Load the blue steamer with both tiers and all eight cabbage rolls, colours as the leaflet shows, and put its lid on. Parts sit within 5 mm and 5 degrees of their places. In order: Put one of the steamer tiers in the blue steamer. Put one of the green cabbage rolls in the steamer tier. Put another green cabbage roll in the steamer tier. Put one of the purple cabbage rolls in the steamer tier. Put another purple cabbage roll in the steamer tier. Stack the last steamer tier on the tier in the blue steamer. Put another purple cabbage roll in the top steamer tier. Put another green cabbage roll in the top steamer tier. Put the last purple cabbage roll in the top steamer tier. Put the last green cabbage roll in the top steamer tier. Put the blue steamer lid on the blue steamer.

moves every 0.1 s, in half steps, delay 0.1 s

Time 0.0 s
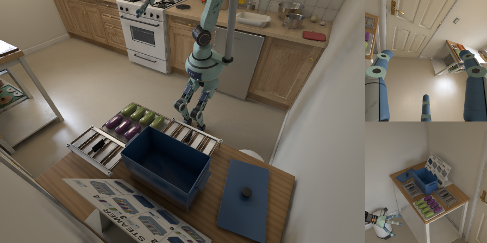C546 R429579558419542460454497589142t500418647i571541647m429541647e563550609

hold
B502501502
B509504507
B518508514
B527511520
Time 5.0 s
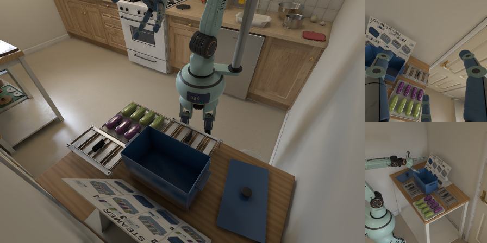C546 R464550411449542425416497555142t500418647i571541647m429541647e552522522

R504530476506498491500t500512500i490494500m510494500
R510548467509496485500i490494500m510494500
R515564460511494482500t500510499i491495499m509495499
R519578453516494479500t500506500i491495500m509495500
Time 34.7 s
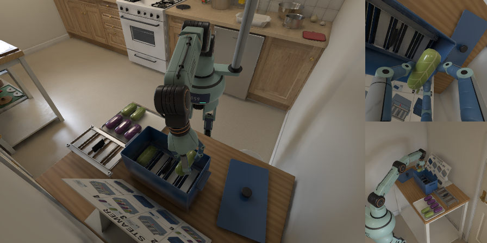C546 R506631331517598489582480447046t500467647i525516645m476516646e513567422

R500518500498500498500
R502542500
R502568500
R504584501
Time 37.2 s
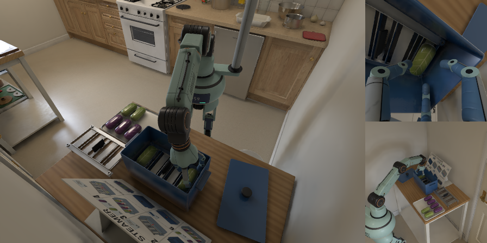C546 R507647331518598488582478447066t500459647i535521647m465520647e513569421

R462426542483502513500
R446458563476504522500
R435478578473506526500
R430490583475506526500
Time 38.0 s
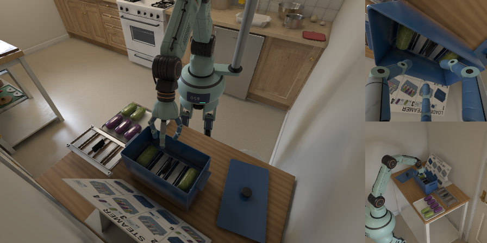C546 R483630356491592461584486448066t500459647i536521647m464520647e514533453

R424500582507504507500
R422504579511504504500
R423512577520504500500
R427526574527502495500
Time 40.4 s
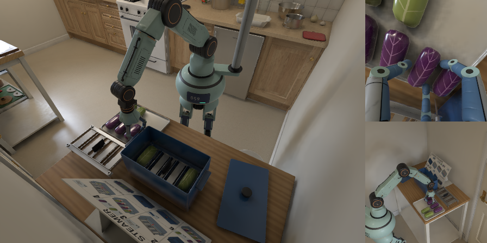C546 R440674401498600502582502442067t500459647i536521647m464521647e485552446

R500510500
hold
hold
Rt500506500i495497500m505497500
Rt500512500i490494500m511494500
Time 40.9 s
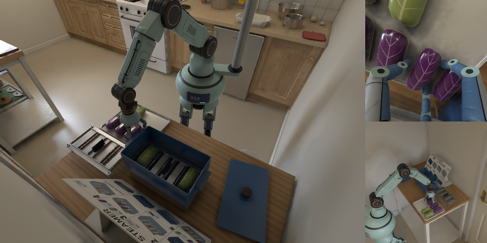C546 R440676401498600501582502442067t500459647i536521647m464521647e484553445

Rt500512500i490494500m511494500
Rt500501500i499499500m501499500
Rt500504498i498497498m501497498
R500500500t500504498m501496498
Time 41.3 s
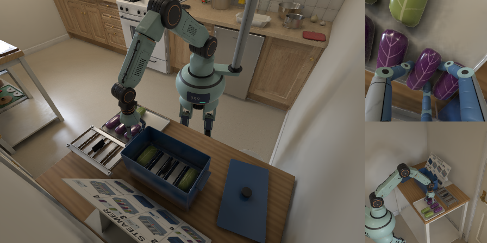C546 R440676401498600501582502442053t500464648i529518647m472519648e484553445

Rt500509498i495495498m505494498
hold
Rt500507498i495496499m506496498
hold
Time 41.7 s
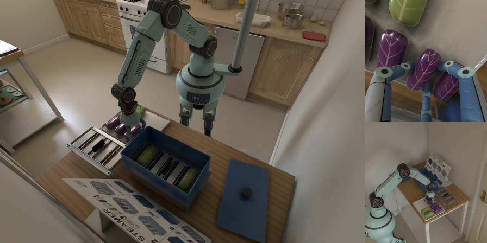C546 R440676401498600501582502442050t500465647i528517646m472517646e484553445

Rm504496499
R500496500
R500480500
R500460500
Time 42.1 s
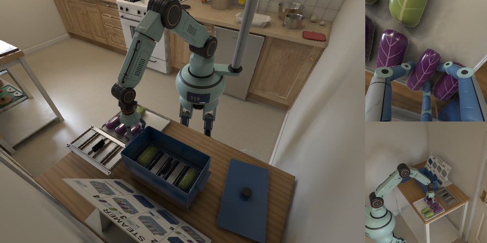C546 R440676401498600501582502442047t500466646i526516645m475516646e484553445

R505438495498500502500
R511420486495500503500
R519408475491500506500
R527404466486500510500
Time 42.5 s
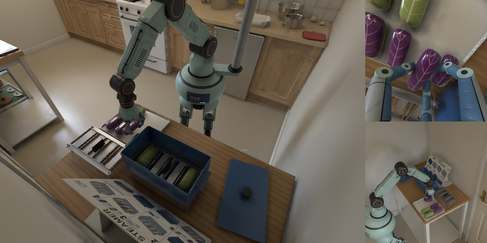C546 R441664399497600499582502442046t500467646i525516645m475516646e488546449

R532406461484500509500
R534406457482498509500
R537412452480498509500
R540418446478498508500
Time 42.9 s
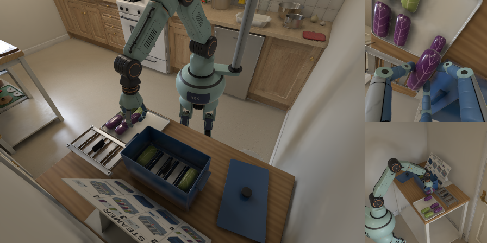C546 R447643391489599488582502443046t500467646i525516645m475516646e499535456

R548436436476498508500
R556456425479496506500
R560480417492496499500
R561494413507496493500
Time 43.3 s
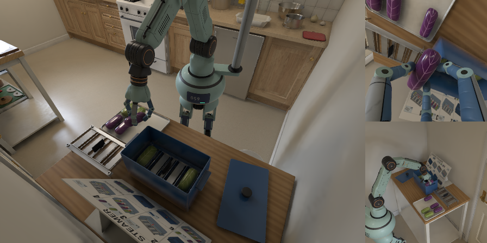C546 R457629377484595472583498444046t500467646i525516645m475516646e508530460

R561506413521498488500
R558510415529498485500
R551512424531498487500
R542512437526498491500
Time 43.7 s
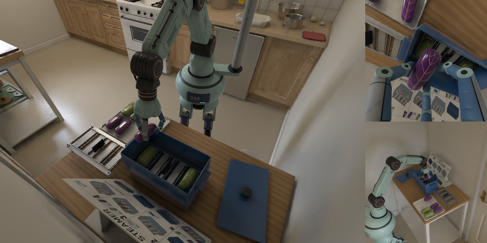C546 R471629359492599485584498445046t500467646i525516645m475516646e507541444

R531510455520500493500
R521510471513500496500
R511506486
hold
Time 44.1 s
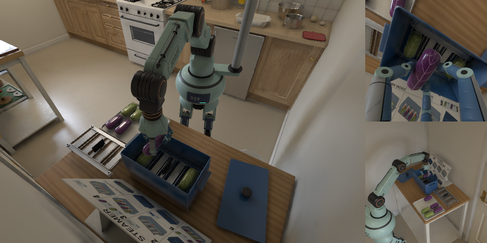C546 R478631349497600501584503446046t500467646i525516645m475516646e507558430

hold
hold
R500514500500498498500
R500532500502498498500
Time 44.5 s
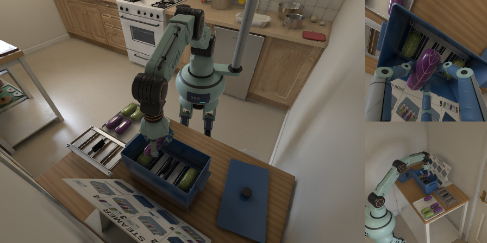C546 R479632348497600501584503446046t500467646i525516645m475516646e507558429

R500552500
R502564500
R502576500
R500578500
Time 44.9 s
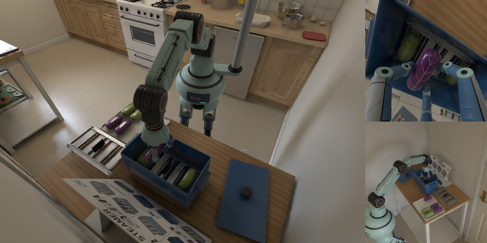C546 R479642348498600502585503447046t500467646i525516645m475516646e506562427

R500568500
R500552500
R500538500
R500528502
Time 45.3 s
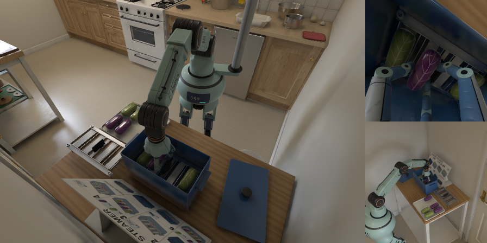C546 R479657348498600502585503447046t500467646i525516645m475516646e505567424

R500520502
R500516500t500504499i499498499m502498499
R500508498t500501500i500499500m501499500
Rt500499500i501501500m499501500
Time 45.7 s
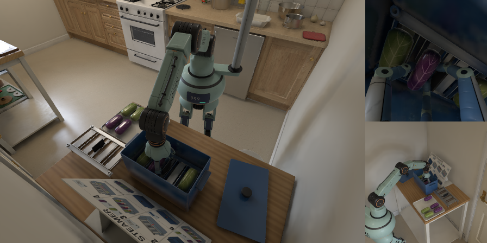C546 R479662348498600502585503447046t500467646i525515645m475516646e505568423

Rt500497500i502502500m496502500
Rt500495499i504503500m494503500
Rt500494500i508505501m490504501
Rt500495500i509505501m490504501
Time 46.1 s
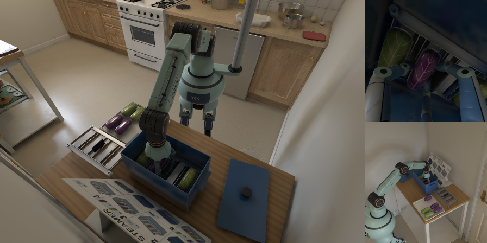C546 R479662348498600502585503447051t500463646i528516645m473517645e505568423

Rt500499500i508505501m492503501
Ri506504501m494502501
R500502500t500501500i502501500m495502501
Ri499499500
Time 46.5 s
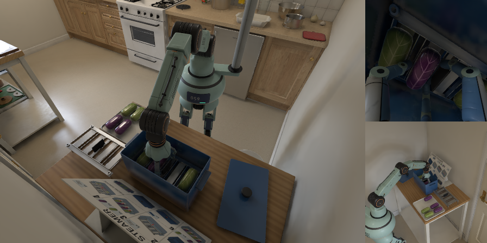C546 R479662348498600502585503447066t500460646i537521647m465520646e505568423

Ri497498500m501500500
Rm503499500
R500496500
R500480500m502499500
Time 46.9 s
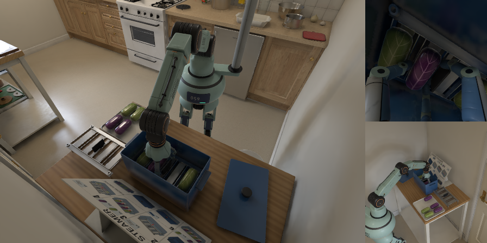C546 R479662348498600502585503447066t500460646i535520647m464521647e505569423

R500458500t500499501i501501500m500500499
R500434500i501501500m499500500
R500414502t500499500m499500500
R494400509496496501500
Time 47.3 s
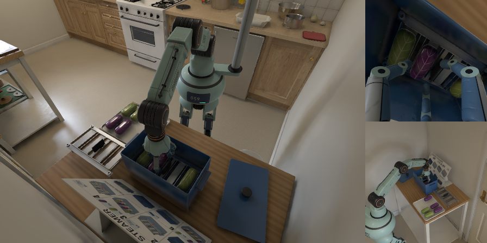C546 R479651348498600502585503447066t500459647i536521647m464521647e505565425

R486400522491490502500
R471422548481476505500
R456448573474460509500
R452472585475448514500
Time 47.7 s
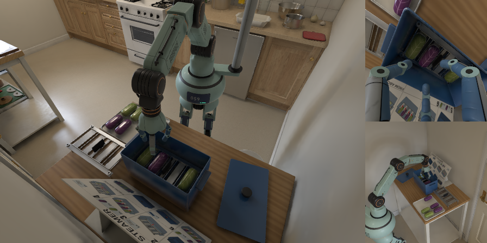C546 R474633355495599490591500458067t500459646i536521647m464521647e507550436

R452486585481442517500
R453496579493440515500
R453502577506438509500
R452508573519440497500
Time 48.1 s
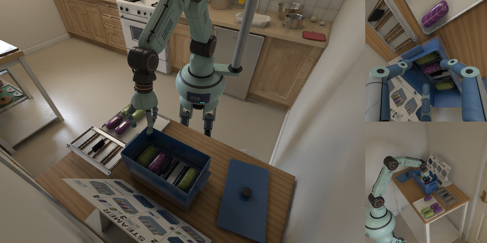C546 R464630373492597477600508500067t500459646i536521647m464521647e507534455

R451516570526442489500
R451532570530448479500
R453550569529456473500
R467576549520472479500
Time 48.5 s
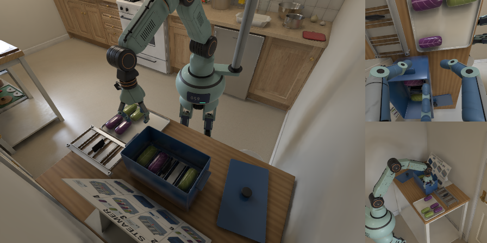C546 R454635389509599495591494540067t500459646i536521647m464520647e499537455

R481596527512484488500
R494598511507494495500
R499590504
R502566502
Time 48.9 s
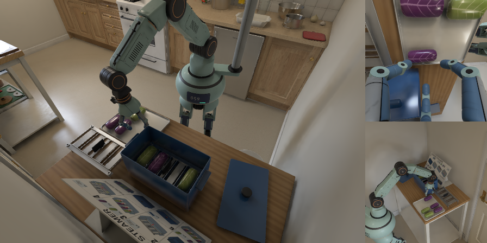C546 R450655394518598505585482549067t500459646i536521647m464520647e488547448

R500544500
R500522500
hold
hold
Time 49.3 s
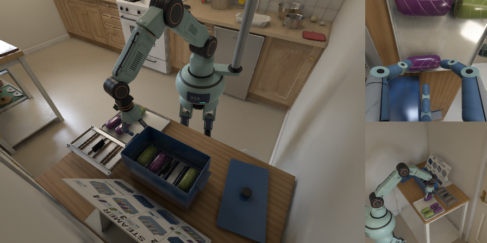C546 R450663394518598505586482548067t500459646i536521647m464520647e486552445

hold
R500514500500496500500
R500530500498494500500
R498542500498494502500
R498544500
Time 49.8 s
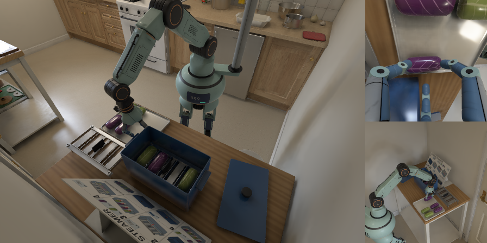C546 R450666395518598505584483551067t500459646i536521647m464520647e485553444

R500538500
R500528500500500500500
R500520500
R500516500
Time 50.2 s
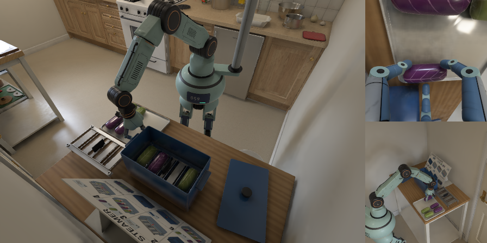C546 R450674395517598504584483552067t500459646i536521647m464520647e483557442

hold
R500502500
Rt500506500i495497500m506497500
Rt500512500i489494500m511494500
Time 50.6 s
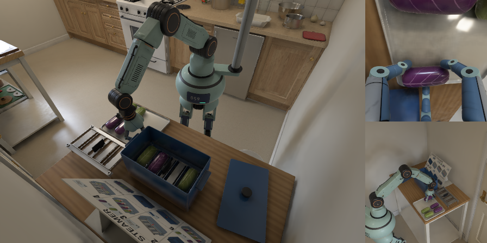C546 R450677394517598504584483552067t500459646i536521647m464520647e483558441

Rm511494500
Rt500500499i499499499m502499499
Rt500501498i497500498m506496497
Rm507495497
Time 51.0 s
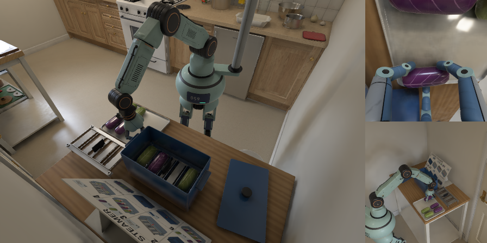C546 R450677394517598504584483552054t500466647i529516647m468519648e483558441

Rt500505500i494499499m509494498
Rt500505500
hold
Ri495500499m507496498
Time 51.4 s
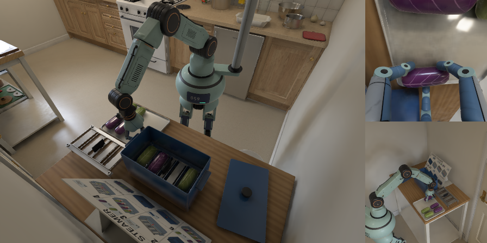C546 R450677395517598504584483552051t500467646i528515646m470517647e483558441

Ri496501499
R500498500m506496498
R500482500
R500460500i496498499m506497498
R502434498
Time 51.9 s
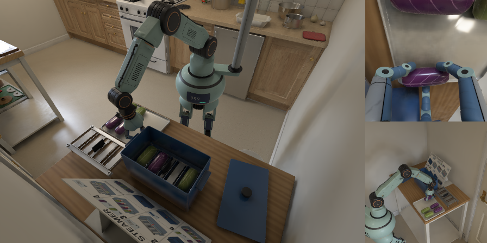C546 R450674394517599504584483552049t500468646i527516646m470517646e483558441

R503416494500500502500
R505404493497500504500
R508394491495500503500
R510394488495500505500i497500499
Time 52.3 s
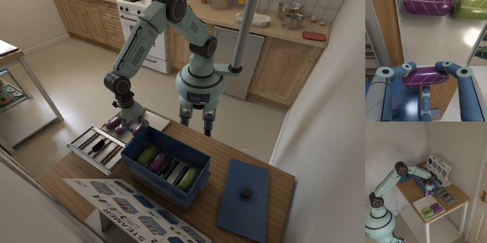C546 R451655393515599503584486552048t500468646i527514646m471517646e488549447

R514396480493500507500
R527410466485502514500
R539426454478504518500
R546448447474504520500m505497499
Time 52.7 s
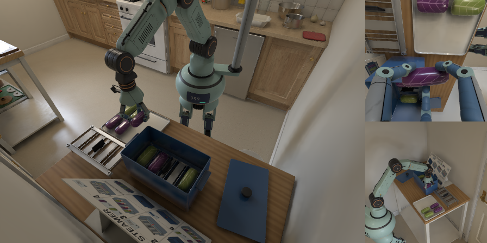C546 R455635387506600494586498552048t500468646i527514646m471517646e497538454

R549468442470504521500i496501500
R552482436470504519500m505496499
R555488431473504515500
R561494424483504505500i497500499
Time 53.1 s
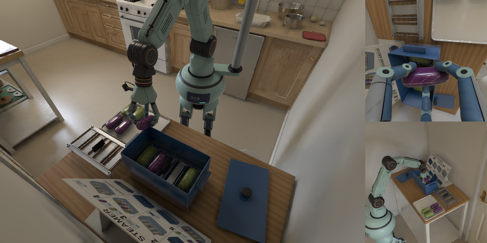C546 R466628373491596473586521547048t500469646i527515646m470517646e508531459

R562500418497502493500i497499499m506497498
R556508419513500484500
R551510424522500478500
R545512431527500474500
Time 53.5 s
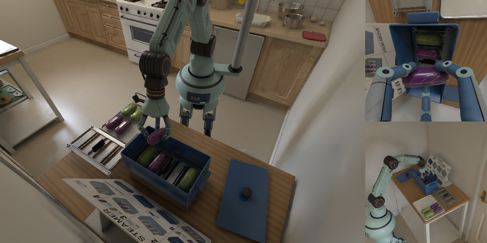C546 R478628356496597475588515546047t500469646i527514646m471517646e511536450

R544512437529500477500
R539512444526500480500m505497499
R534510449523500484500
R525510462519500487500
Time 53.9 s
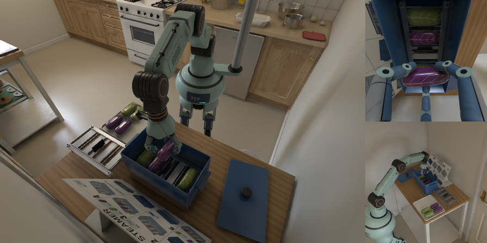C546 R488631344512599496588491546047t500469646i527514646m471517646e507556431

R517510475512500492500
R508504489505500495500
hold
hold
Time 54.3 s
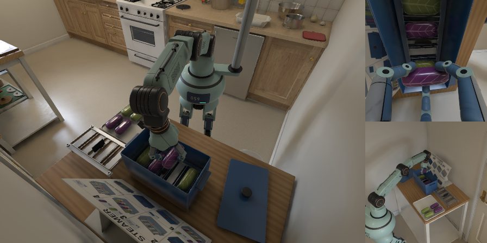C546 R491632340517598504587483545047t500469646i527514646m471517646e505574420

hold
R500516502500502502500i497501499
R499538504500506502500
R499564504
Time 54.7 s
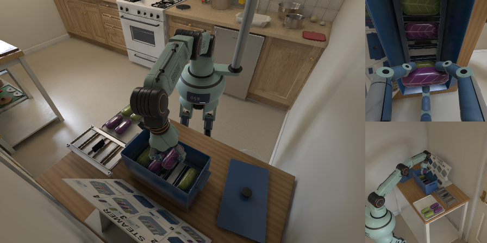C546 R491635340517599504588483544047t500469646i526514646m470517646e506574421

R500582502500502500500
R500588500
R500580500
R500560500
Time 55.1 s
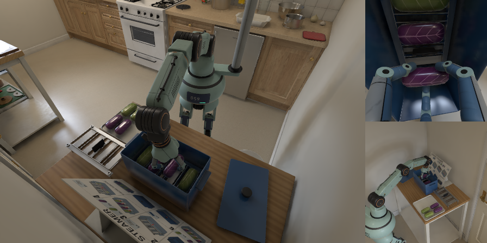C546 R491652340517598504589483543048t500469646i526514646m470517647e505575420

R500540502
R500526502m506497498
R500520500i498500500m504498499
R500510500t500501500i499500500m502499500
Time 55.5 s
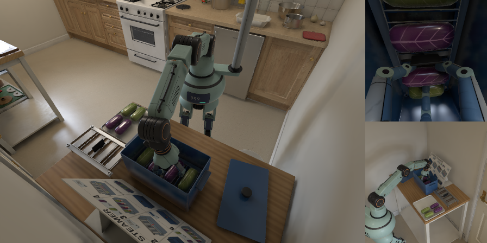C546 R491661340517599503589483543048t500469646i526514645m470517646e505578419

R500504500t500498500i501500500m499500500
Rt500496501i503501500m497501500
Rt500493501i505502500m496502500
R500504500t500490501i508505501m495503500
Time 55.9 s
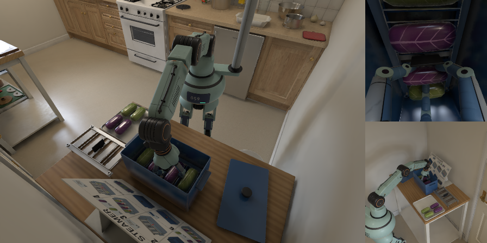C546 R491661340516599503589484543050t500469646i527515646m468518647e505579419

Rt500489501i509505501
Rt500488501i505503500
Rt500489501i502501500m501500499
Rt500498501m501500500
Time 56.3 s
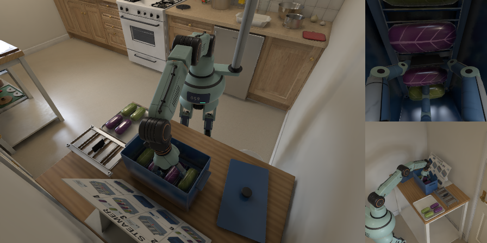C546 R491662340516599503589484543067t500458646i535520646m464520647e505579419

Rt500503500
Rm501500500
Rt500503500
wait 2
R500482500
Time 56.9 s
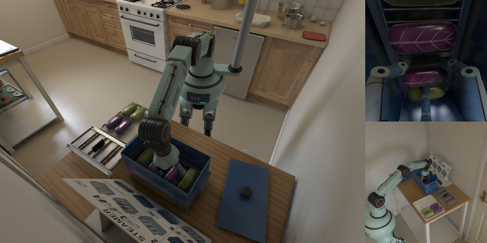C546 R491662340517599503589483543065t500460647i535520646m465520647e505579419

R500460500
R500436500
R500418500t500506500i495498500m505497500
R495406503498502502500t500512500i490495500m510494500
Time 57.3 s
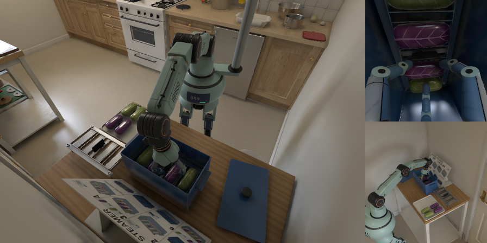C546 R491654340517599503589484543065t500460647i535520646m465520647e505576420

R484402507493504505500t500513500i490494500m510494500
R458418519481510513500t500513500i490494500m510494500
R431444532470518521500t500506500i490494500m510494500
R415468541463526526500t500506500i496498500m505498500
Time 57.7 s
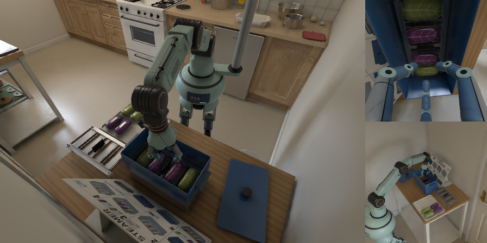C546 R487635342512599495591491540041t500473647i525515646m475514647e506562427

R410484547461534525500t500504500i496498500m505497500
R406490546462538521500t500503499i498499499m502499499
R405492544467542514500t500505498i493496498m507496498
R405498542479542504500t500502499i499499499m502499499
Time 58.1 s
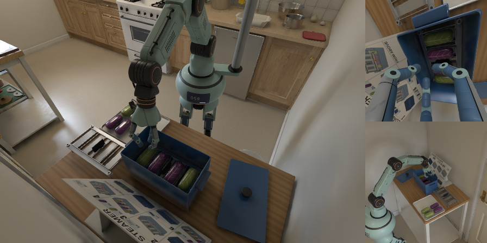C546 R467630351490594468597516516027t500479647i520511646m481511647e506541445

R403504541488544498500t500504499i496498499m505497498
R403510539493544493500t500498501i502501501m498501501
R405520540498542489500i501500501
R410534538504538487500
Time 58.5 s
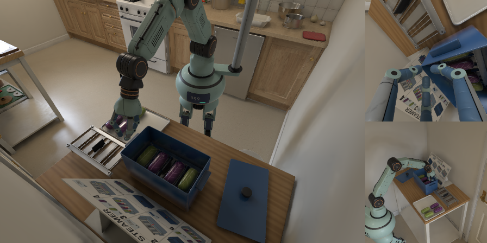C546 R446630359479590462597515483020t500483645i516509645m485509645e501539450

R412546535507534485500i500500501
R415554533507530485500
R417556534506528487500
R425550531504522489500
